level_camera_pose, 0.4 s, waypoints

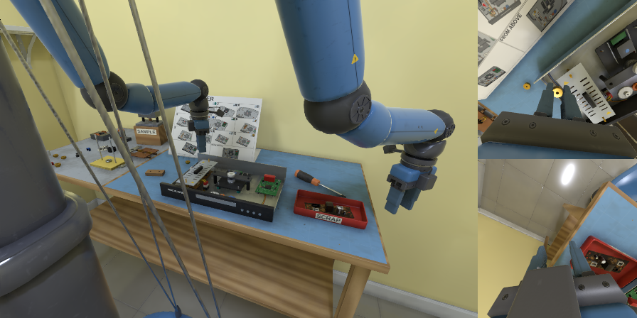R 439 364 481, 0 100 0, -95 0 -32, 46. L -146 335 808, -1 100 0, 36 0 -93, 19. Base. Camera 436, 0 43 90, 100 -1 0
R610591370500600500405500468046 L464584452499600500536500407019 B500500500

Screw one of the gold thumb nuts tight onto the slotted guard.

L471587448500600500563500422014
